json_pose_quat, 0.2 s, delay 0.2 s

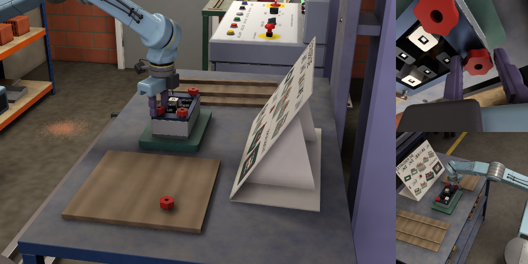R 717 57 98, 0 0 -100, -39 -92 0, 37. Base. Camera 1025 -1158 615, -16 89 -43, 98 18 0
{"arm": {"position": [0.717, 0.057, 0.098], "rotation": [0.002, -0.980, 0.200, 0.000], "gripper": 0.037}, "base": [0.000, 0.000, 0.000]}

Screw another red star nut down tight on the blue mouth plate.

{"arm": {"position": [0.700, 0.055, 0.098], "rotation": [0.002, -0.964, -0.265, 0.001]}}
